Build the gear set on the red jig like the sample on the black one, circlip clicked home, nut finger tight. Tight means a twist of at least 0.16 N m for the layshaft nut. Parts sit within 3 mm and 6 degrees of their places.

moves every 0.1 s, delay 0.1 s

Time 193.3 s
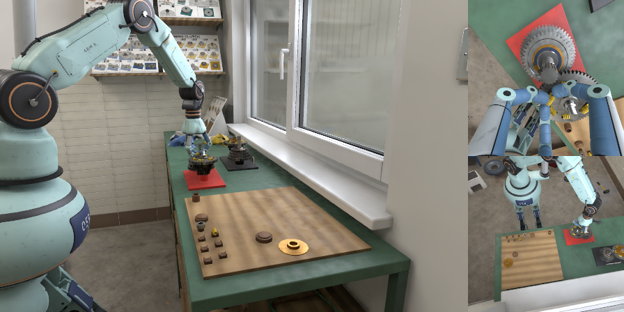C515 R460575538500600500573500432014t500496629i518508632m481508632e429457477

Rt500481503i508506500m492506501
R500499500t500485502i503504500m497504500
R500496500t500493501i498500500m503500500
R500489500m504499500
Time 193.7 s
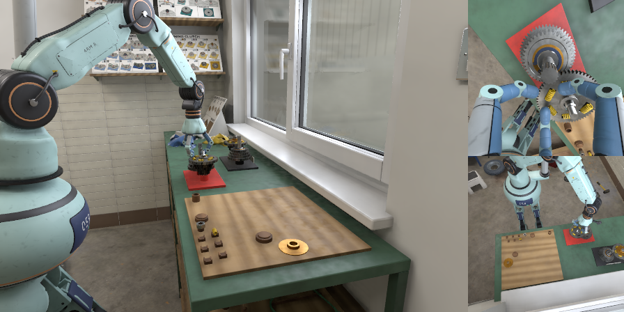C515 R460575538500600500573500432039t500476632i526514632m474514632e429457477

R500481498t500499501
R501474493
R503473485500499500500
R506483468499496500500
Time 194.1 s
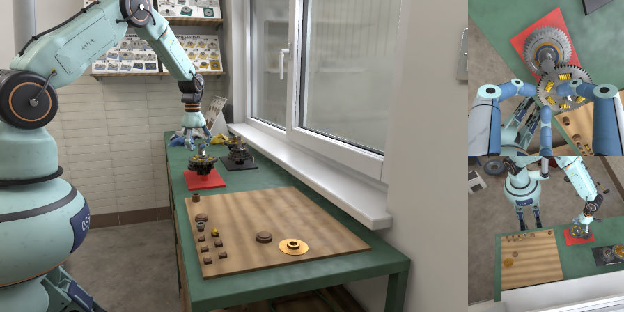C515 R460566536500600501573500432036t500474633i523513632m477513632e427450472

R509493453499493500500
R511499442500491500500
R512500439500488500500
R512500438499487500500
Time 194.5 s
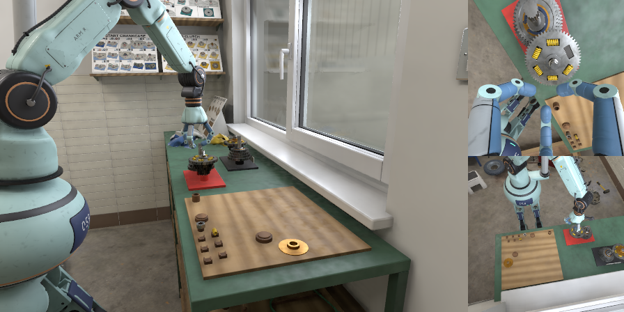C515 R465563514501600501581500441036t500474633i523513632m477513632e429440459

R511500439499487500500
R511500439499487500500
R512500438499488500500
R512500438499488500500
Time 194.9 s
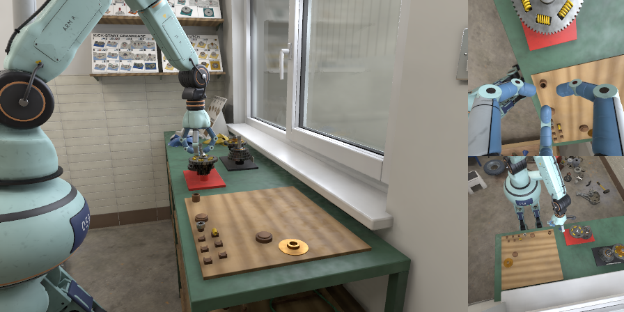C515 R470563487500600501591500458036t500474633i523513632m477513632e430433445

R512500438499487500500
R512501438499487500500
R512503439499487500500
R512507439499487500500
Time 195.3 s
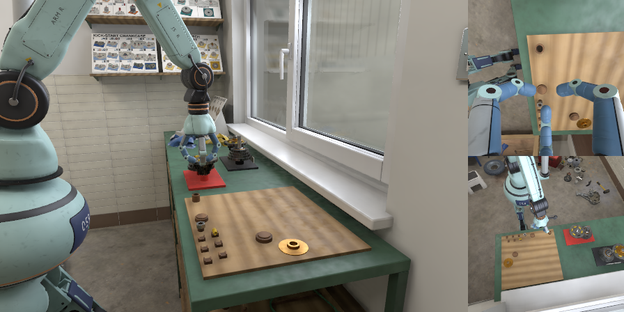C515 R476563460500600501597500477036t500474633i523513632m477513632e431430433

R512513441499487500500
R512522442499487500500
R511530448499488499500
R508540459498489499500
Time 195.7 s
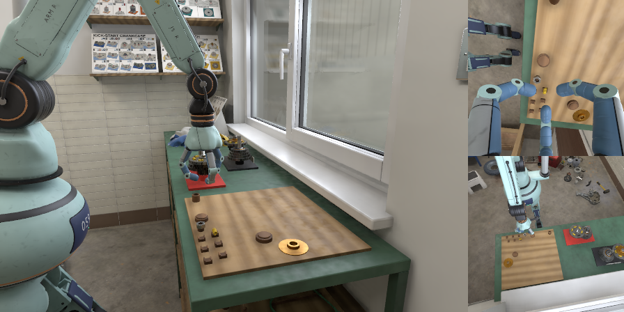C515 R482570434499600501600501496036t500474633i523513632m477513632e439434424

R506546470498491499500
R504540485499494500500
R502530494500497500500
R501517498500496499500
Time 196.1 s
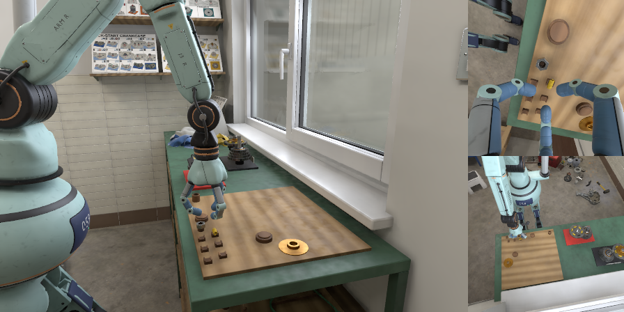C515 R484586424499600500600501507036t500474633i523513632m477513632e450443422

R500505500499495499500
hold
R500500501500499500500
hold
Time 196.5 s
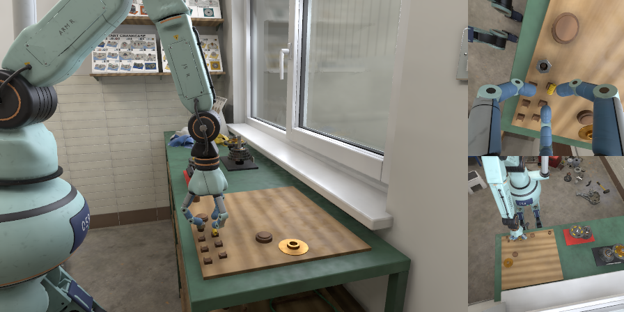C515 R484590423500600500599500513036t500474633i523513632m477513632e453446422

hold
R500508500500499500500
R501517500
R501517501
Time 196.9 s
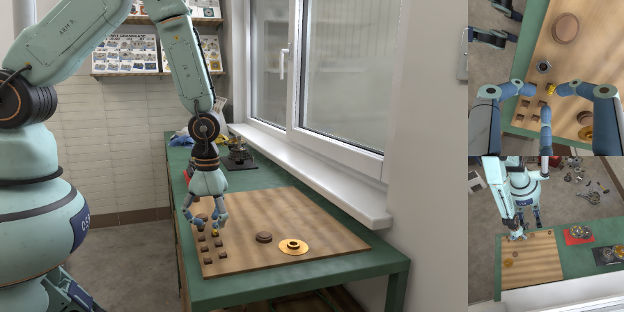C515 R484593423500600500599500514036t500474633i523513632m477513632e455449422

R500511501
R499505500
hold
hold
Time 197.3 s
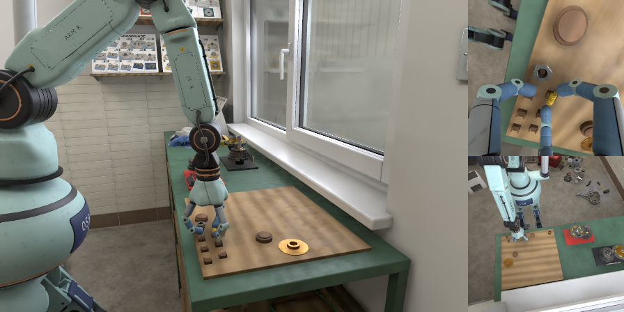C515 R484597424500600500599500514036t500474633i523513632m477513632e457451423

R500501500t500504500i496498501m504498501
hold
R500501500t500504500i496498500m504498500
Rt500503500i495498500m505497500
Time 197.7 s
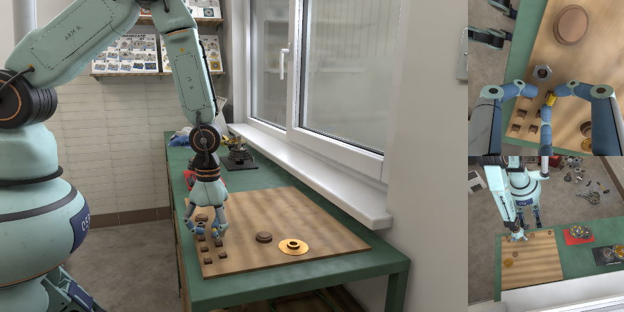C515 R484597424500600500599500514028t500478633i520511633m480511633e458451423

Rt500503500i495498500m505497500
Rt500503500i499500500m501500500
Rt500504500
Rt500504500m500501499
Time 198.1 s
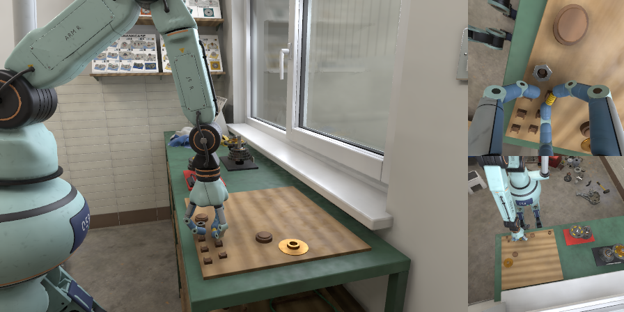C515 R484597424500600500599500514024t500482633i519510633m482510634e457451423

Rt500504499
Rt500504499i500500499
R500497500t500504500
R500491500t500503500
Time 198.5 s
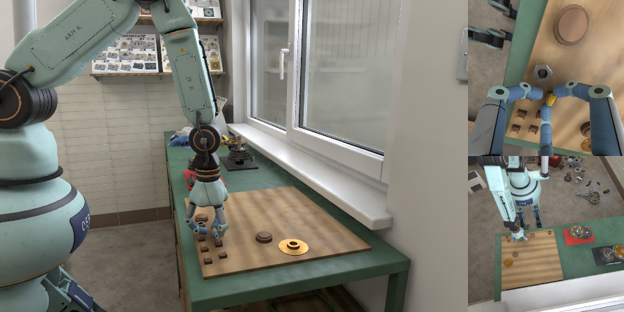C515 R484597424500600500599500514021t500487632i519510633m481511633e457451423

R500480501500499500500t500503501
R500469503500497500500t500504500
R500459509500487500500t500504500
R499453516500475500500t500505500
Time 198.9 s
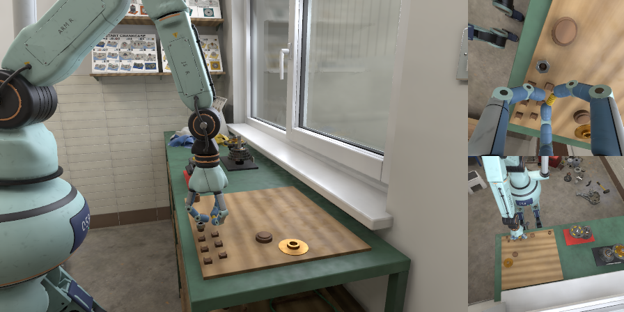C515 R484587425500600500598500518019t500491633i519510633m481511633e452445422

R499456525500466500500t500501500m501499499
R499464531500462501500t500501498i496498498m504498497
R500473537500460501500t500502497i493497497m507496496
R499480541500460500500t500503497i492496496m508496496
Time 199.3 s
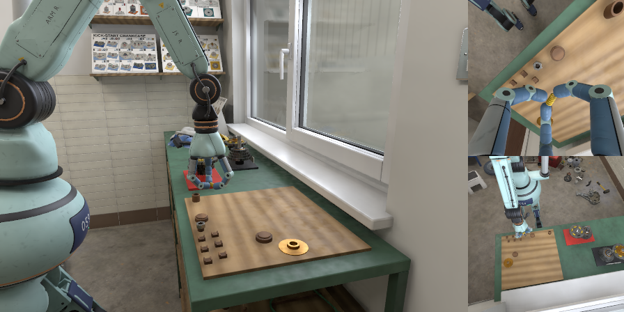C515 R483568438500600500571500571015t500494631i518509632m482509632e436432427

R499486543500461500500
R499489545500460501500
R499493546500460500500
R499496547501460500500
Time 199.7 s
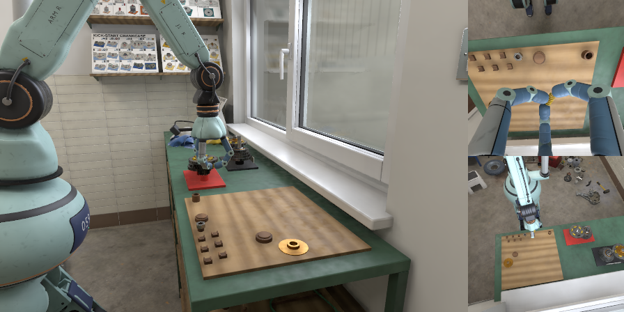C515 R483563455500600499525501597013t500496630i519508632m482508632e433431432

R499499546501460500500
R499500546500460500500
R499500546500460500500
R499500547501460500500
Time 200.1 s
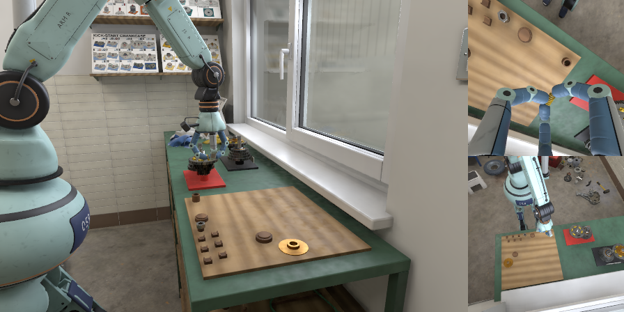C515 R481562478500600499458501591013t500496630i519508632m482508632e434435443

R499500546501461500500
R499500546501461500500
R499500546501461500500
R499500546500461500500
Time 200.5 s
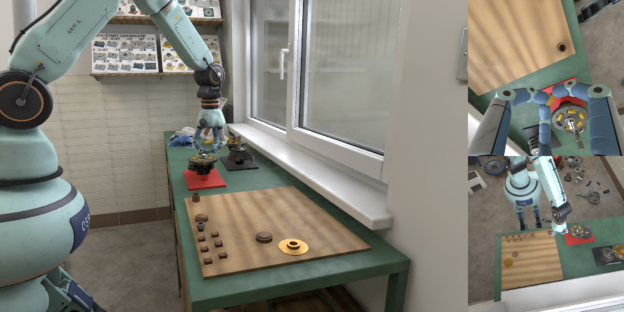C515 R480562499500600500414500550013t500496630i519508632m482508632e435441453

R499500546500460500500
R499500546501460500500
R499500548501461500500
R499501548501465500500
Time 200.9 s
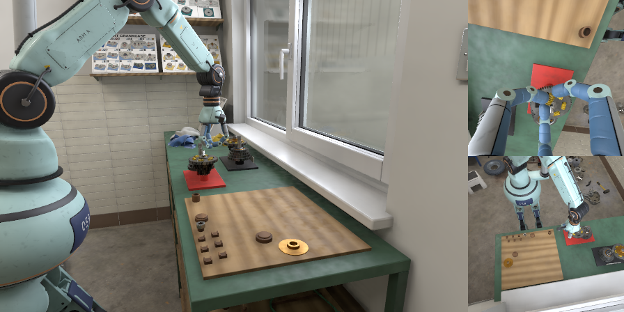C515 R480562519500600499400500493013t500496630i519508632m482508632e435449464

R498507544501474500500
R499513535501486500500i492499496
R500519521501494500500
R500522508501498499500
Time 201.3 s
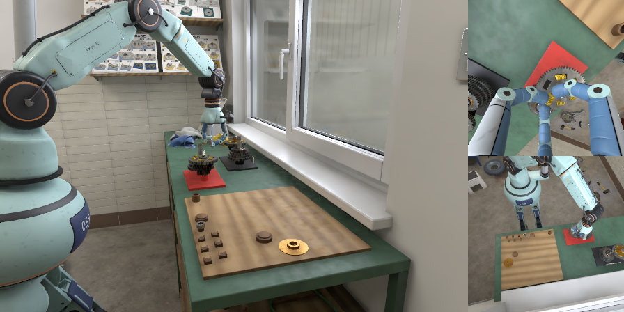C515 R479566534499600500406499467013t500496630i518508632m482508632e436457472

R500514500501497499500
R500505499500495500500m508499496
hold
hold
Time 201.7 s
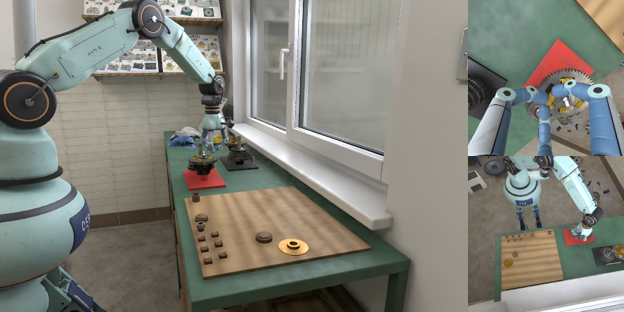C515 R479571535500600500408500462013t500496630i518508632m482508632e437461475

hold
R500503499501505500500
R500507499500509500500
R500509500500507500500
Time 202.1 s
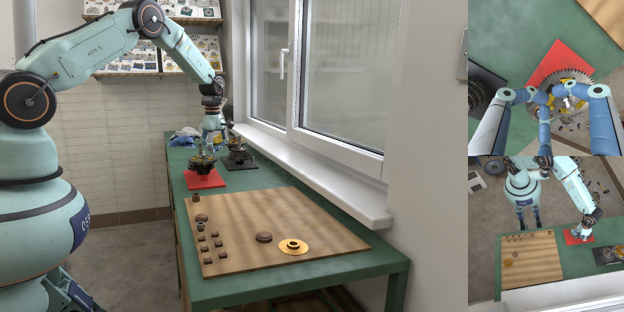C515 R479573534500600500405500468013t500496630i518508632m482508632e437462475

R500509500
R500507499
R500504500
hold
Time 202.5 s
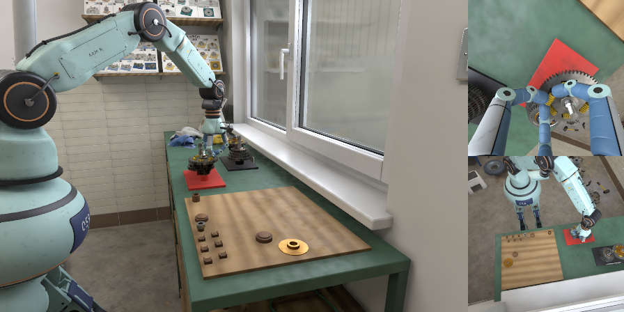C515 R479575535500600500405500470013t500496630i518508632m482508632e438463475

hold
R500501500i494499497m506499497
Ri498500499m502500499
Rt500499500i501501500m499501500
Rt500496500i503502500m497502500
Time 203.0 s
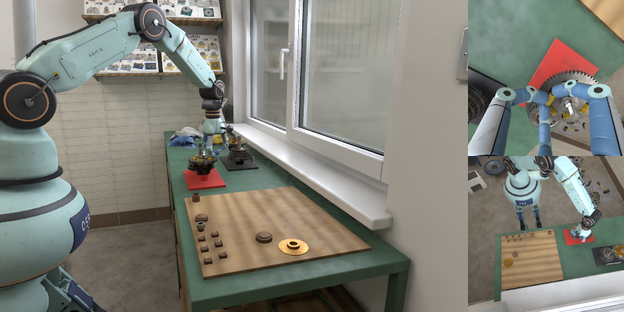C515 R479575535500600500405500470013t500496630i519508632m482508632e438463476

R500500500t500494500i505503500m495503500
Rt500481503i510507502m490507500
R500498500t500482504i506505501m495505501
R500496500t500487502i500502500m500502500
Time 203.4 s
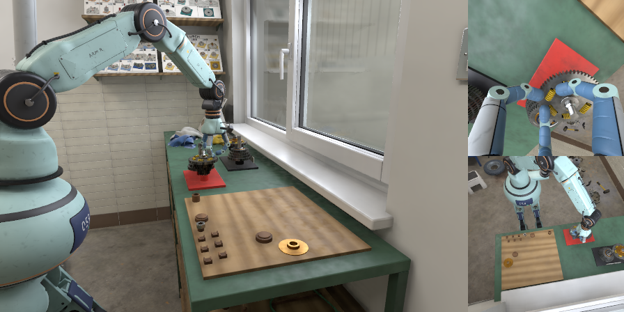C515 R479575535500600500405500470037t500479632i526514633m474513632e438463475

R500489500i496499500
R498482499m503499500
R490479496500502500500t500499500
R481480493500503500500
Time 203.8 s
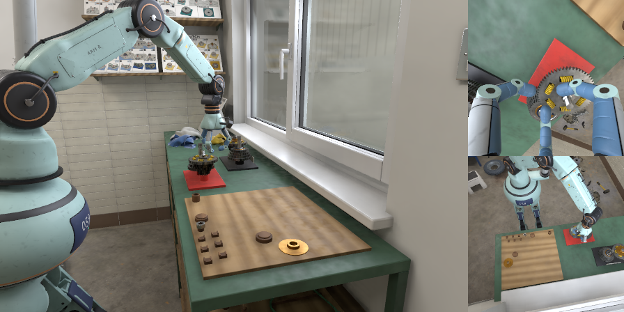C515 R478570534500600500404500471036t500475632i523513633m477513632e437460474

R476488491499504500500
R477495492499505500500
R486499495
R496501498500501501500
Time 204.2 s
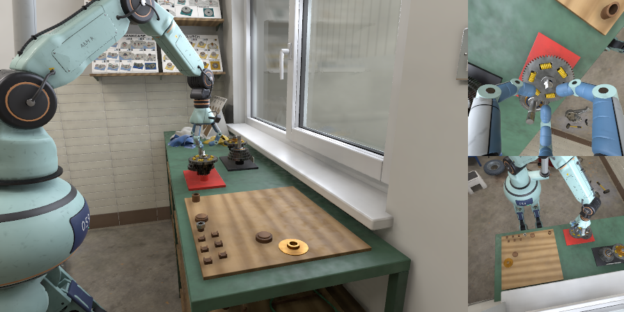C515 R469565531501600500403500477036t500474633i522513633m477513632e431452471

hold
hold
R500501500t500494500i505503500m495503500
R500503500t500491506i516509514m484509514
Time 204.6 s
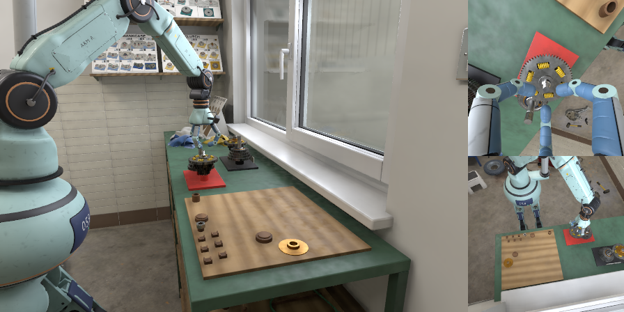C515 R468566530500600500403500477038t500473633i523513633m477513633e431451470

R500508500t500476514i521512513m479512513
R500513500t500468512i529517510m471517510
R500519501t500470507i523514503m477514503
R500523500
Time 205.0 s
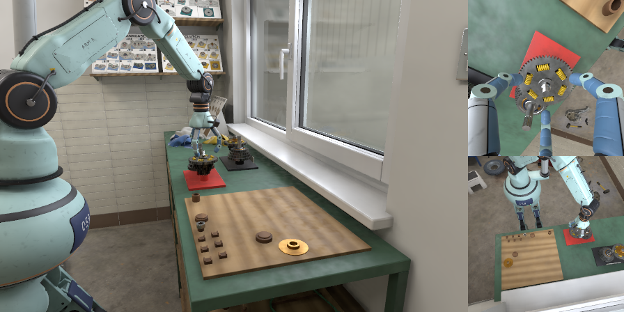C515 R468571531500600500403500477105t500440647i553530647m447530647e432454472

R500516500t500492500
R500507500t500497499
R500501500
hold
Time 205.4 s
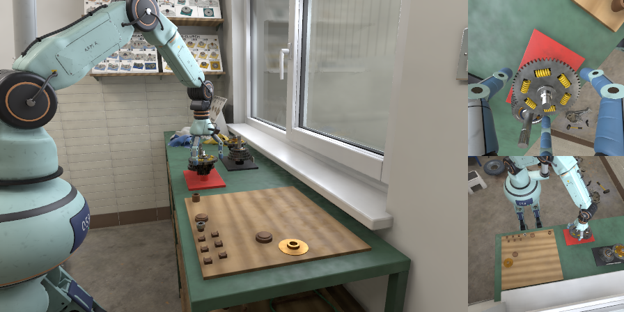C515 R468575531500600500403500477120t500432647i559534647m441534647e433456474

Rt500499500
hold
Rt500508500i495497500m505497500
R500501500t500513500i490494500m510494500
Ri490494500m510494500
R500501500t500500501i496498501m504497501
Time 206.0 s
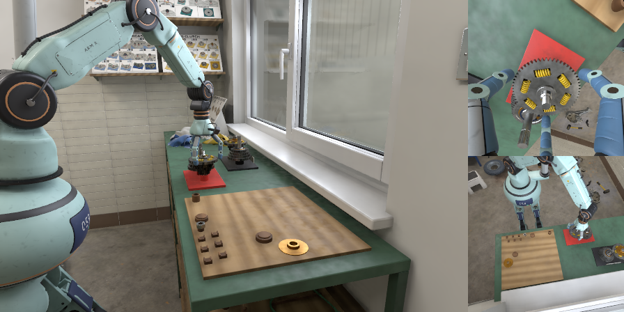C515 R468576531500600500403500477107t500439647i554531647m446531647e433457474

Rt500515501i479487500m522487500
Rt500531497i460477493m540477493
R500501500500499500500t500539494i453472487m548472487
R500501500500492500500
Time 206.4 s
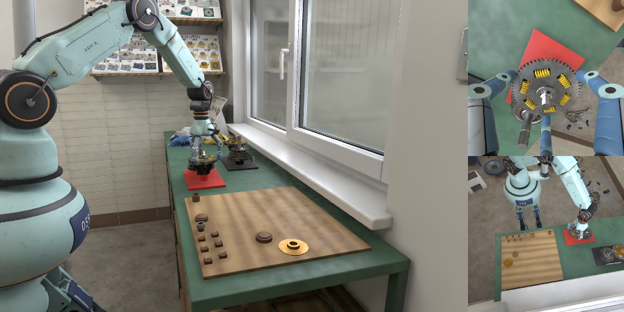C515 R468576530500600500403500477104t500439647i552530647m448530647e433457474

R500501500500485500500t500537494
R500501500500482500500i454474487m546472487
R500501500500481500500i455474488
R500501500500480500500t500535495i456475489m544473489
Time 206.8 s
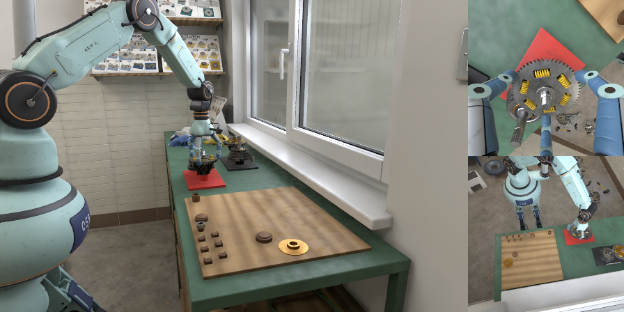C515 R468576530500600500410500456103t500440647i551530647m448530647e433457474

R500501500500482500500t500533496i458476490m542474490
R500501500500489500500t500532496i460477491m541475491
R500501500500495500500t500531497i461477492m540475492
Ri462477492m539475492
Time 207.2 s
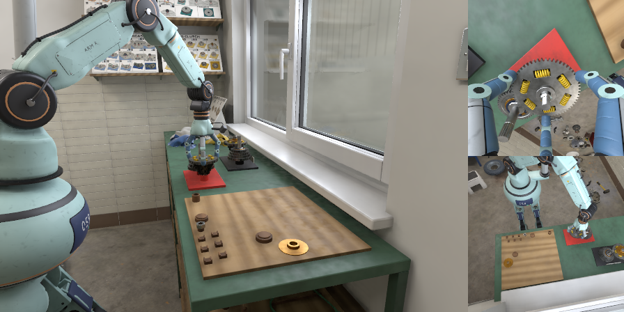C515 R468576530500600500421500438104t500440647i551530647m448530647e433457474

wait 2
R500500500t500516500i480488499m520487499
R500499500t500501500i500500501m500500501
R500497500t500498500i502501500m498501500
R500494500t500496500i503502500m497502500
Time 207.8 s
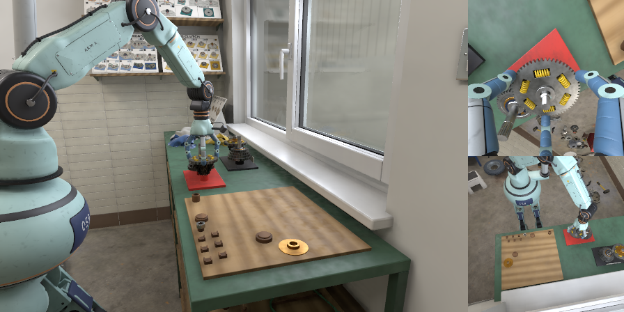C515 R468575530500600500422500438107t500438647i553530648m446531647e433456473

R500485500t500491500i507504500m493504500
R500478500i507505499
R500484500t500496499i504502499m497502499
Rt500501499
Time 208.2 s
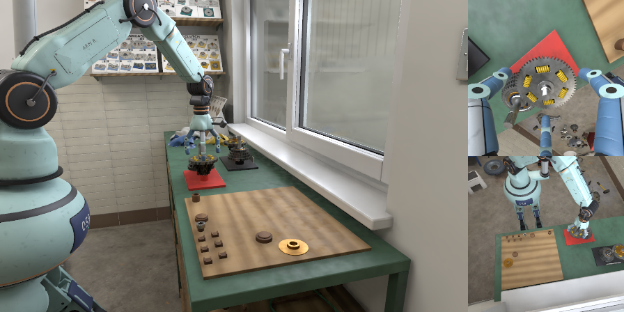C515 R468569530500600500422500438123t500430647i559534647m440534647e432453471

hold
Rt500501500
R500498500t500507500i495497500m505497500
R500487499t500512500i489494500m511494500
